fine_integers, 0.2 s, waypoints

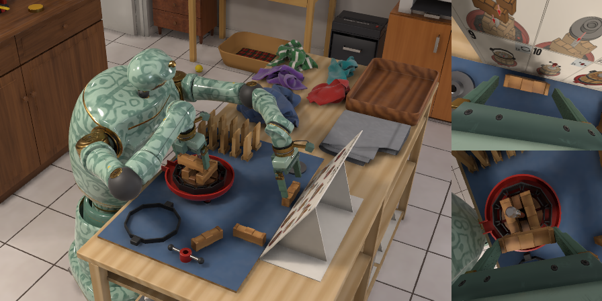R 414 -86 151, 2 25 -97, 100 -9 0, 99. L 709 50 68, 26 2 -96, 2 -100 -1, 110. Base. Camera 1235 -1454 1297, -37 73 -57, 89 46 1
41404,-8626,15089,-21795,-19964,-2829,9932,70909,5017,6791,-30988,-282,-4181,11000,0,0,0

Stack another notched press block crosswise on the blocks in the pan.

40981,-6667,13295,-20881,-20715,-2783,8925,70920,5054,6838,-30994,-284,-4181,11000,-39,17,0
